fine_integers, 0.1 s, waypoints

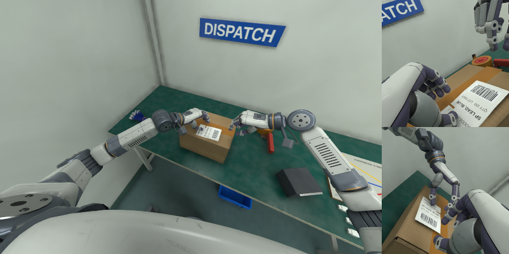R 502 -111 223, 11 41 -91, 22 88 42, 11, tips 16 28 124, 15 65 126, 7 44 74, -10 40 66, -21 39 59. L 548 27 181, 20 -51 -84, -73 49 -48, 34, tips 14 -24 124, 21 -72 125, 4 -72 125, -13 -74 121, -27 -75 109. Base. Camera 124 13 663, 63 12 -77, 19 -98 0
50151,-11143,22316,3690,29855,6576,1080,1552,2828,12435,1504,6461,12551,650,4355,7389,-979,4008,6617,-2116,3926,5942,54769,2691,18063,12870,-26792,8878,3363,1436,-2352,12441,2063,-7196,12528,403,-7234,12538,-1263,-7366,12118,-2741,-7524,10917,0,0,0

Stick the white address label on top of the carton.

50281,-10950,22227,3685,29952,6446,1073,1536,2837,12437,1504,6421,12467,644,4364,7409,-985,4000,6558,-2167,3923,5832,54786,2805,17479,12875,-26750,8820,4728,1387,-953,12544,2058,-7121,12529,356,-7162,12537,-1257,-7449,12173,-2788,-7535,10942,5,12,1
